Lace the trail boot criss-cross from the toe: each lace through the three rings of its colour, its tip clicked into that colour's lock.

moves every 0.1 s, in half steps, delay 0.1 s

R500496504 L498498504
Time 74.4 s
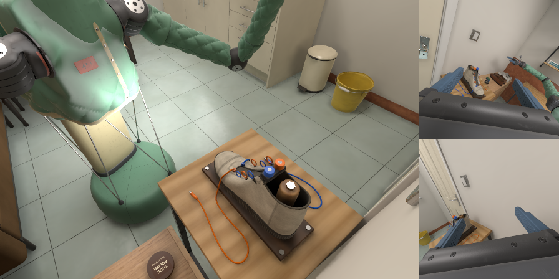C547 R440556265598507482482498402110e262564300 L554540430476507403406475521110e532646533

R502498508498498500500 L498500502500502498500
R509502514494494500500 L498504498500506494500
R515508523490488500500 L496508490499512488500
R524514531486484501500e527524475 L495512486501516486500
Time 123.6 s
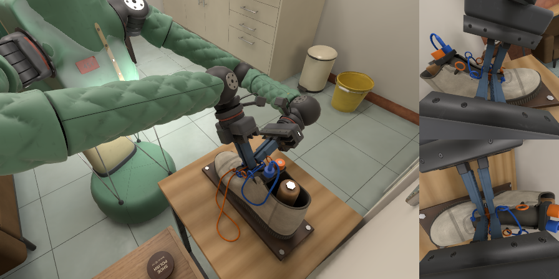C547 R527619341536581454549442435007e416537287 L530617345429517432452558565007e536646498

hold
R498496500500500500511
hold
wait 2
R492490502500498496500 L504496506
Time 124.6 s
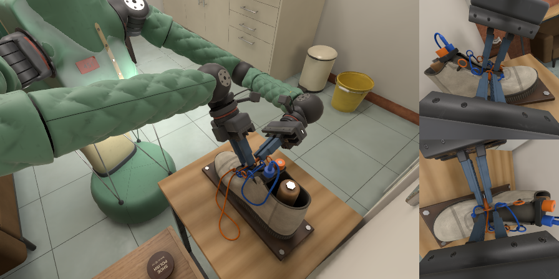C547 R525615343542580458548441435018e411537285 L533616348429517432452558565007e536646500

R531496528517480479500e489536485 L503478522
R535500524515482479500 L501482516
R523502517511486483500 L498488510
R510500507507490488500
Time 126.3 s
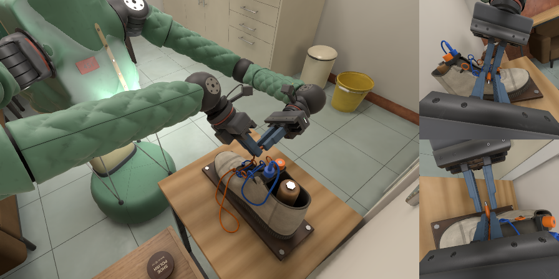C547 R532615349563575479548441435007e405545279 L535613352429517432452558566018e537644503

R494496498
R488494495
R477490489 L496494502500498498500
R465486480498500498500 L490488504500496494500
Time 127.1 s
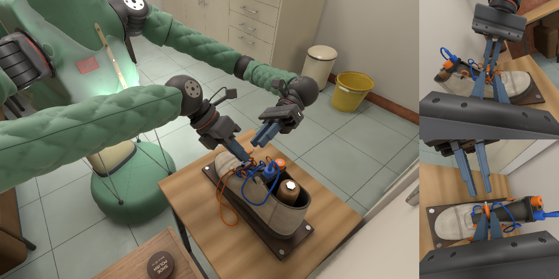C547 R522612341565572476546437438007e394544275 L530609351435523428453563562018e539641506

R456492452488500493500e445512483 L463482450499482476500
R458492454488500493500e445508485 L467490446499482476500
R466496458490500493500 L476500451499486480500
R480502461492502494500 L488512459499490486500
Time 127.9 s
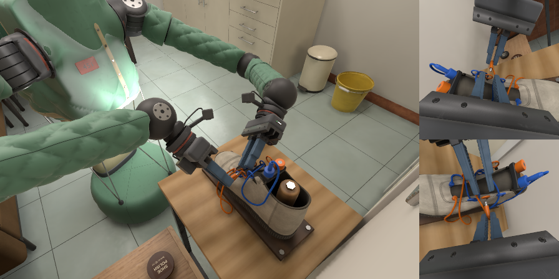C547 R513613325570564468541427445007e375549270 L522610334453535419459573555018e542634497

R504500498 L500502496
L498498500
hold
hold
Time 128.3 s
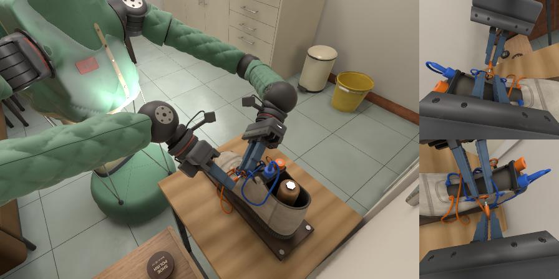C547 R514613323570564468541427445007e375549269 L522611332453535419459573555018e542635495

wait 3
R500496504 L500496504
hold
R500496504
hold
hold
R502498506 L500498502
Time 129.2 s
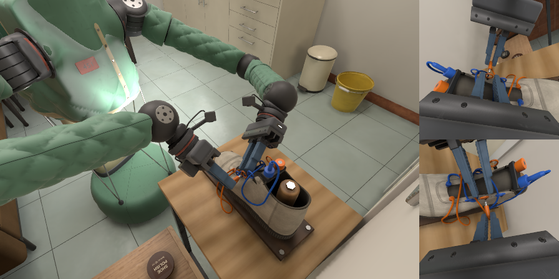C547 R514613324570564468541427445007e376549270 L522611333453535419459573555018e542635496

R506500508500500498500 L502500500
R515500513
R521498517e538500508
R525496521e540496508
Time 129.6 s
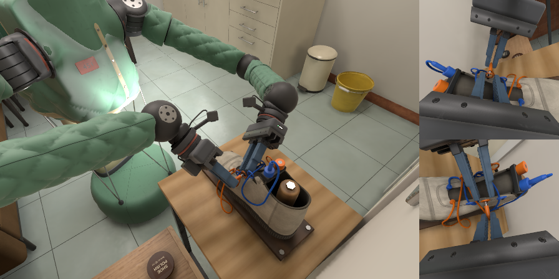C547 R516614325571563468540427445007e378550270 L523612332453535419459573555018e542635495

R523496519e538500508
R515498513e526502505
R506496508
hold
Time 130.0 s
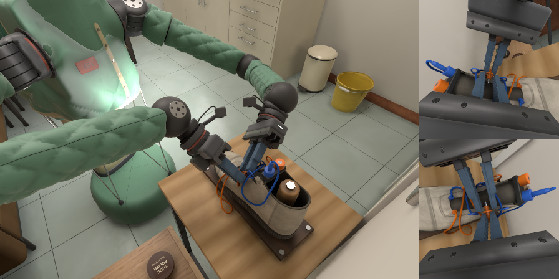C547 R520614328571563468540427445007e384549271 L523612332453535419459573555018e542635495

hold
L500498502500500498481
Le502496496
hold
hold
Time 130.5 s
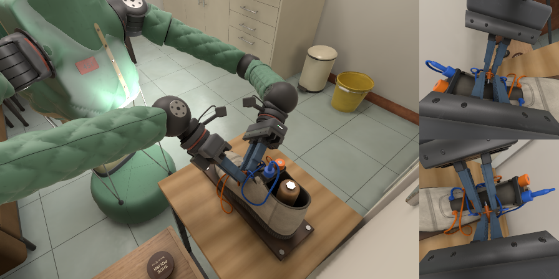C547 R520613328571563468540427445007e384548272 L523612332454535419460573555012e542634496

hold
hold
R500498502500500500511
hold
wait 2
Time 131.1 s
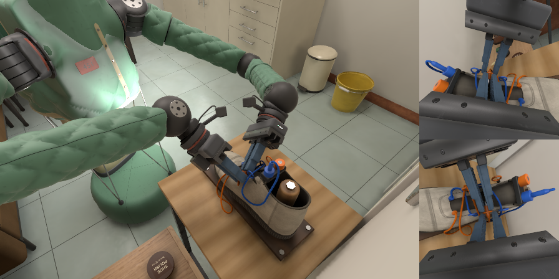C547 R520613328571563468540427445018e384548272 L523612332454536419460573555007e542634496

R492492508500502504500 L504496508
R483480515500506510500 L513496515
R483472523499512520500 L519492525496500498500
R495474528499518528500 L518486531488500493500
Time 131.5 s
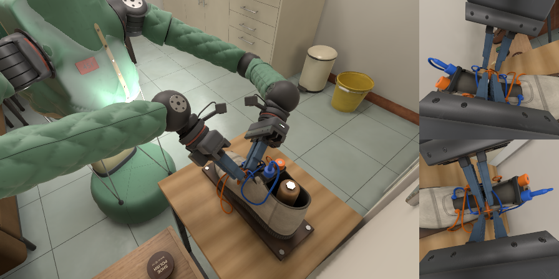C547 R518611330567567466542429443018e385546272 L525612334454535419460573555007e543634497

R514484531500522532500 L514482533481500487500
R532492534500524534500e613460552 L507482530475500483500
R533498528500522532500e605468551 L503484522477500485500
R523498519501516526500e578480540 L499488512485500489500
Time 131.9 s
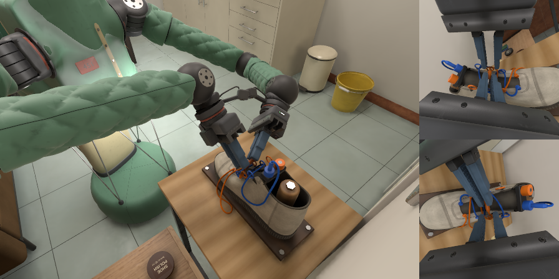C547 R522609336545579458548439437018e400537280 L527609340457528414467584544007e541637503

R508498508501512516500 L496492504
hold
hold
hold
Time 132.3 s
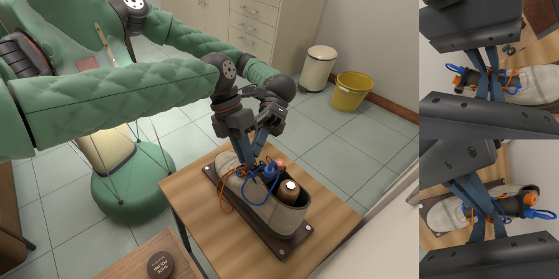C547 R524609337534583455549444433018e410533285 L527608341458526413470586541007e540639505

R498496500500500500482
hold
hold
hold
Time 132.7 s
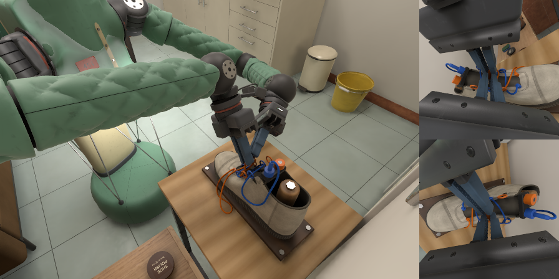C547 R524609337533583455549444433007e410533285 L527608341458526413470586541007e540639506

L498498500500500500511
hold
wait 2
L500496504
L504494508
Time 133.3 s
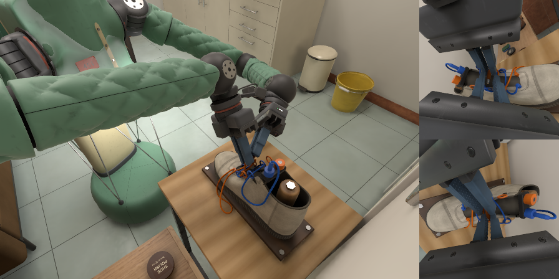C547 R524609337534583455549444433007e410533285 L527608341458526413470586541018e540639506

L515488515500502502500
R498496500 L525482521500504504500
R500492496498500498500 L529476517500510510500
R502482494494500496500 L528472503503516516500
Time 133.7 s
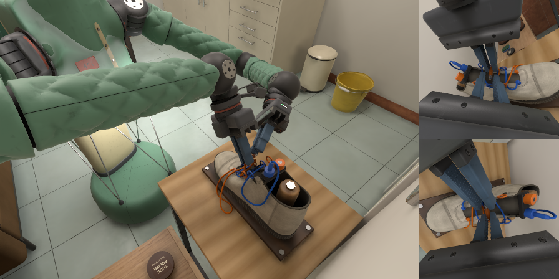C547 R524609337534583455549444433007e410533285 L530606344456525414469586541018e540638507

R507476486486500491500 L523474487503522522500
R513474479477500483500 L517486475503526524500
R515480475475500481500 L511498473503524524500
R513490479477500483500 L503506478503520520500
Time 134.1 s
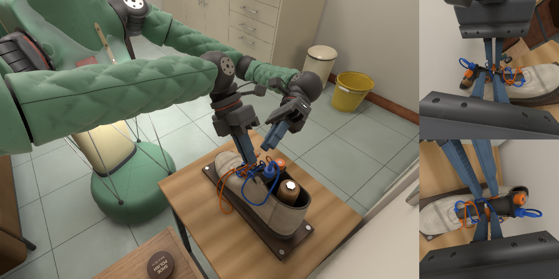C547 R526606334539576448545435439007e410531286 L536602342441520422464580548018e540639498

R509498484483500489500 L501504486501514514500
R504500492490500495500 L498504492500508508500
R502498496 L500500496
hold
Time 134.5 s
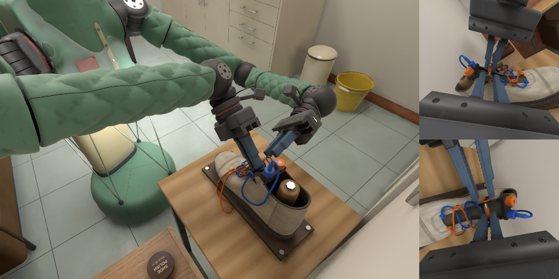C547 R528605331545566440540425447007e411530287 L537604339431514429461576552018e538641490

R498498500
L498498500
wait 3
R498496500 L496496500
hold
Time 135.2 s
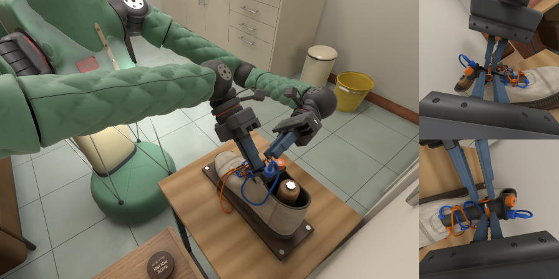C547 R529605331545566439539425448007e411530287 L537604338431514429461575553018e538641489

hold
R496498500 L498498500
hold
R498498500
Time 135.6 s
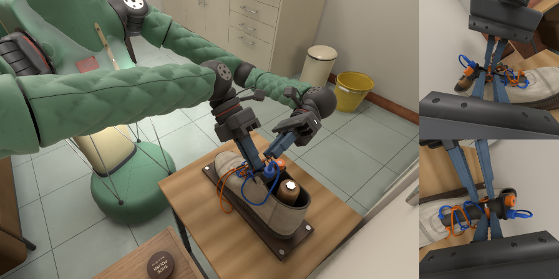C547 R528605330545566439539425448007e411530287 L537604338431514429461575553018e538641489

R504500500502500498500 L498498498
R508504502504500496500 L500500496
R512504505
R517500511
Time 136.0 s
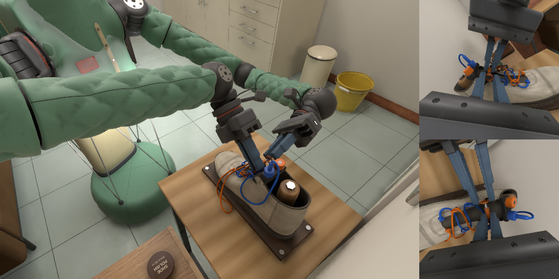C547 R530606330546566440538425446007e411531287 L537605337431514429461575553018e538642489

R519498515e531504516
R517496515
R513496511
hold
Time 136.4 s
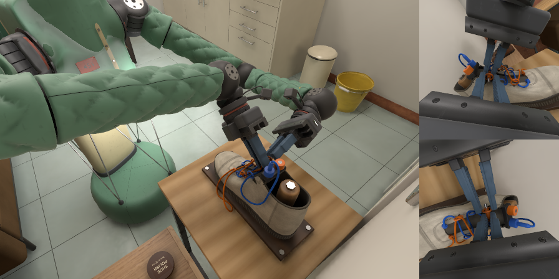C547 R534606333546566440538425446007e415531289 L537605337431514429461575553018e538642488

R500498502
hold
L498498500500500500482
hold
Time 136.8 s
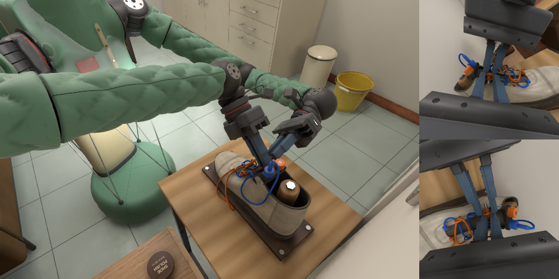C547 R534606333546566440538425446007e416531290 L537605337431514429461575553018e538642488

hold
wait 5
R498498502500500500511
hold
hold
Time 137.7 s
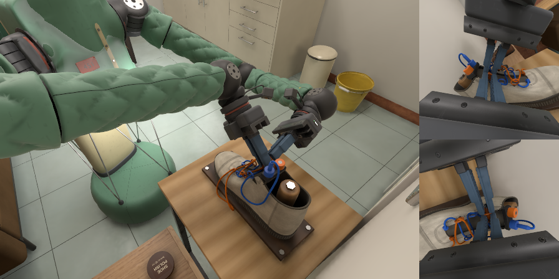C547 R534606333546566440538425446007e416531290 L537605337431513429461575553007e538642488

hold
R496492502 L500496504
R490486508 L506496508
R491470518500500498500 L519490517
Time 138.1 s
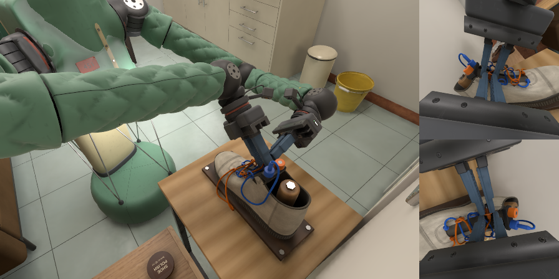C547 R534606334546566440538425446018e416531290 L537605338431513429461575553007e538642489

R495452530502496496500 L533484526
R508436542506490492500 L546470536
R522430547509482488500e496488502 L556456543
R538430546511478485500 L562444547
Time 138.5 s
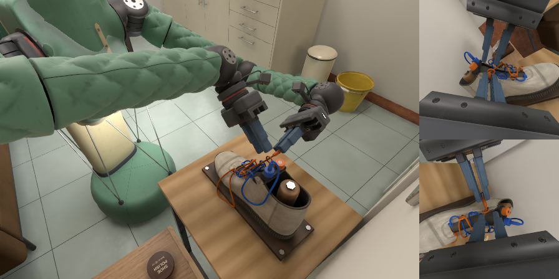C547 R534598339549565443538425446018e415527291 L543602342431513429461575553007e539640491

R548428544511474483500 L564436549
R554432543513474481500 L560430547
R558432541513472481500 L560424545
R558434539513472481500e508514500 L556422543
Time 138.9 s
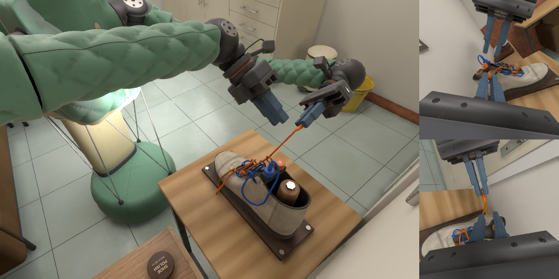C547 R543584349565563458538425446018e414526290 L557590352431513429461575553007e543632495

R558434539513474481500 L554424541
R560436539513474481500 L552422541
R562440537513472481500 L548426538e518448495
R558444535513472479500 L542434532
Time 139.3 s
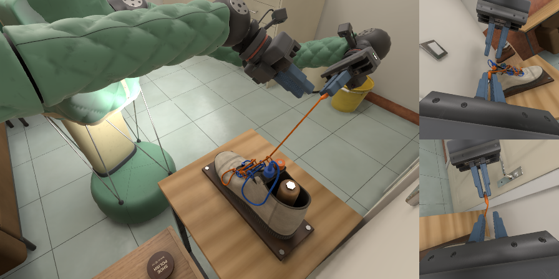C547 R556571357578558477539425447018e415527291 L569575361431513429461575553007e547623497

R554450531513474479500 L533442526
R543464524509480484500e524528503 L523458519
R537474518507486490500 L517466515
R529484513504492494500 L510476509
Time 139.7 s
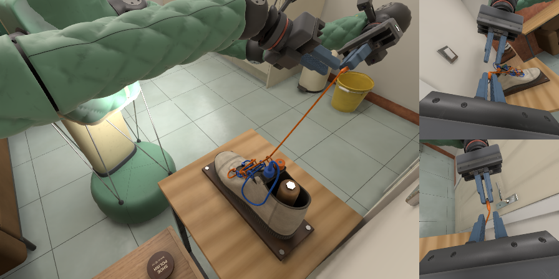C547 R568562363587548496539425447018e418532290 L576564367431514429461575553007e550615497

R518494507 L504484506
R508498502
hold
hold
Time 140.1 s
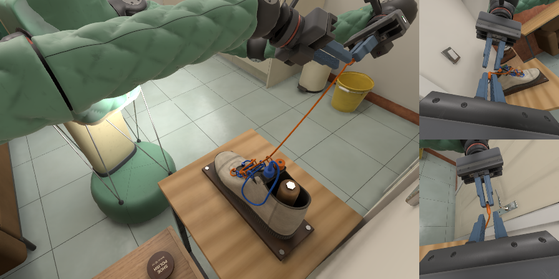C547 R573561365589546500539424447018e421533292 L578561369431513429461575553007e550613497

hold
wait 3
R496496498 L496496498
hold
hold
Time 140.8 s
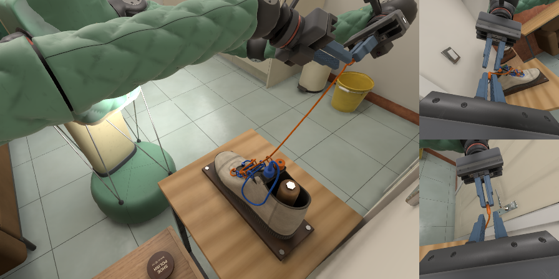C547 R572561365589546500539424447018e421533292 L578561368431513429461575553007e550613497

hold
R502500500
R508504500
R516506497
R518506497500502500500
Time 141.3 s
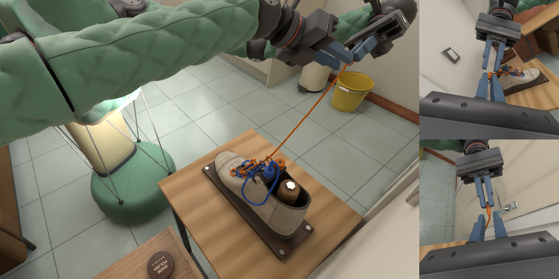C547 R573561365589546500539424447018e421533292 L578561368431513429461575553007e550613497

R514504497
R506502500
R500500498
R498498500
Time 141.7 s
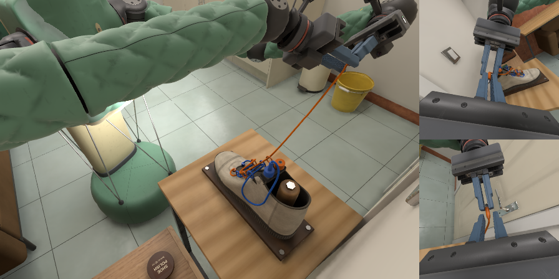C547 R577563365589546499539425447018e424534293 L578561368431513429461575553007e550613497

R498498500502500500481
hold
R496496498500500500500
R496496498
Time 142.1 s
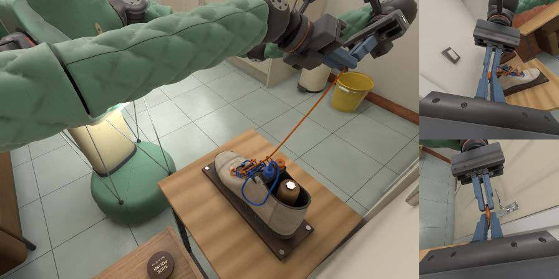C547 R577563365589546499539425447008e424535293 L578561368431513429461575553007e550613497

L496496500500500500511
hold
hold
hold
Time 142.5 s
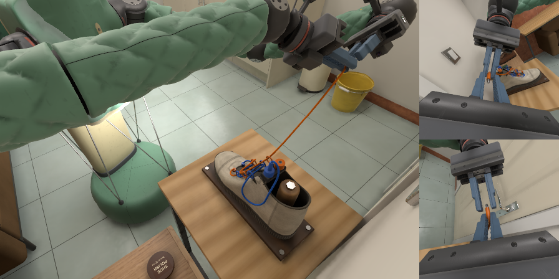C547 R577563365589546499539425447007e424535293 L578561368431513429461575552018e550613497

hold
R492496496
R486496493
R475498483496498502500e488498493
R467500476490496506500e480490491
R462502470483492511500e476480493
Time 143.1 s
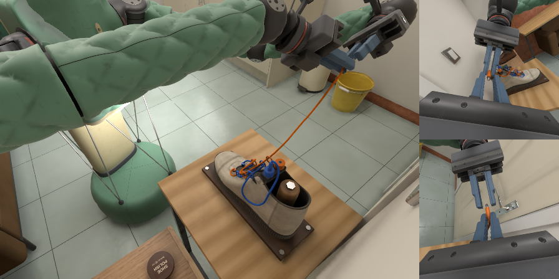C547 R575563363588547499540424448007e422534292 L578561368431513429461575553018e550613497

R460504470477490517500e478472499
R460506466471488519500e480466503
R460506466469488522500
R462508466469486522500
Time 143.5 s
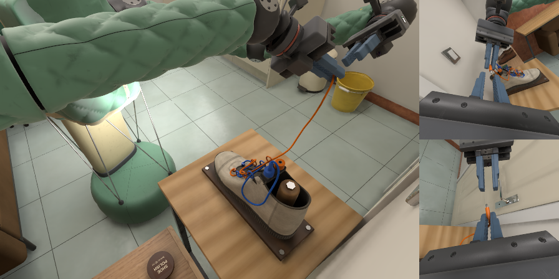C547 R568564357583555497550422463007e415527291 L578561368431513429461575553018e550613497

R462510464469486522500
R462510462469488520500
R464512462469488520500
R464512462469488522500e494480508
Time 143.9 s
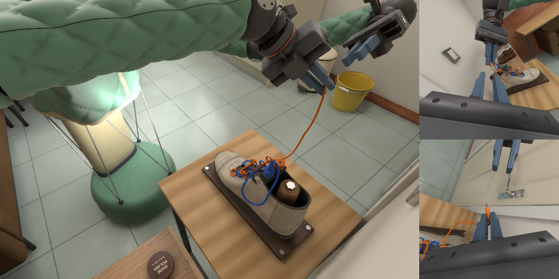C547 R560567349575565491564424485007e410521291 L578561368431513429461575553018e550613497

R466512462469488522500
R466510462467486522500
R466514464469486522500
R466516464469488520500
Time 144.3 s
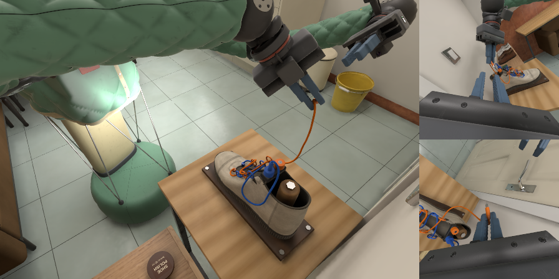C547 R554570341566573482575434509007e406515292 L578561368431513429461575552018e550613497

R466520464469488520500
R468522466469488520500e506488510
R470524467469488522500
R471526471467486522500
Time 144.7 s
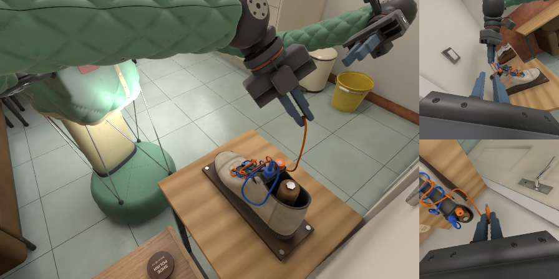C547 R548575334558576471581449529007e404512293 L578561368431513429461575553018e550613497

R473528473467486522500
R477526477469488520500
R481522481469488520500
R483520485469488522500
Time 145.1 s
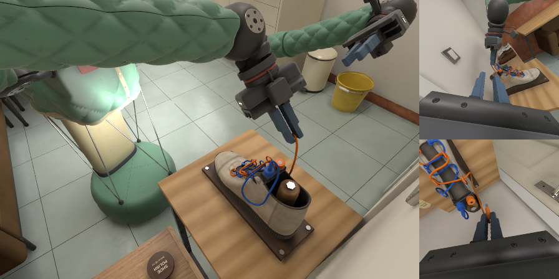C547 R543581328550576459584470546007e405508296 L578561368431513429461575553018e550613497

R485516487469488520500e533486528
R487512489473490517500
R490508493479490513500
R492506496486494509500
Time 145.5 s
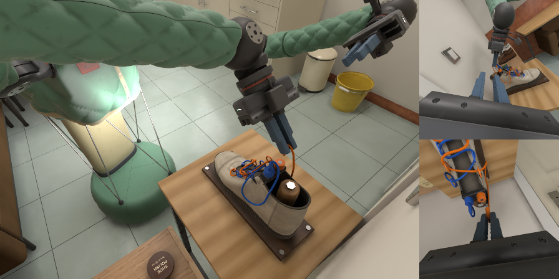C547 R541585326544572447582493557007e408504301 L578561368431513429461575553018e550613497

R494504496494498504500
R496500498498500502500
hold
hold
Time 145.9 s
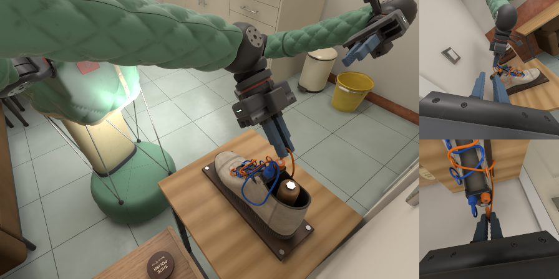C547 R540586325542571443580500560007e410503302 L578561368431513429461575553018e550613497

hold
R498500500
R498504498
R496508498
R496510498
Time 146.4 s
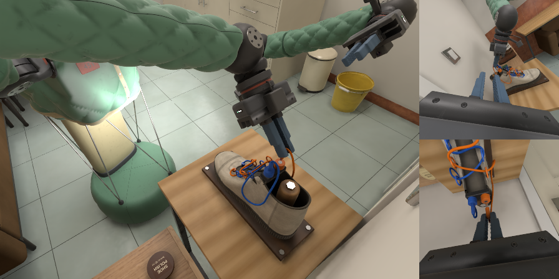C547 R540587325542571443580500560007e410503302 L578561368431513429461575553018e550613497

R496510500
R498510500
R498512498
R498516498
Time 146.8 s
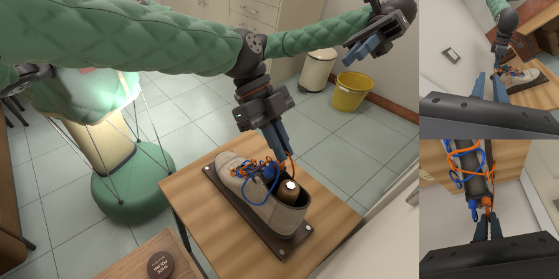C547 R540589325542570443580500560007e411504302 L578561368431513429461575553018e550613497

R498518498
R498520498
R498518498
R498518498
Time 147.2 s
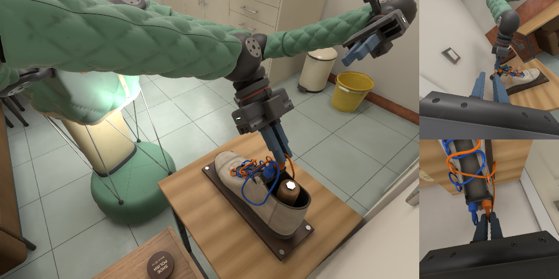C547 R540591325543570443580500560007e412505302 L578561368431513429461575552018e550613497

hold
R498520498
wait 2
R498510498
R498504498
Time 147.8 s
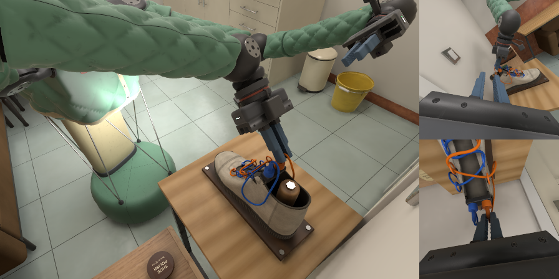C547 R540591325543569442580500560007e412505302 L578561368431513429461575553018e550613497

R498500498
R496496498
hold
hold
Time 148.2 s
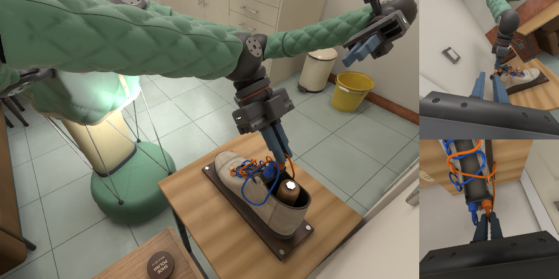C547 R540591325542571443580500560007e411505301 L578561368431513429460575553018e550613497

R498496498500500500511
hold
hold
hold
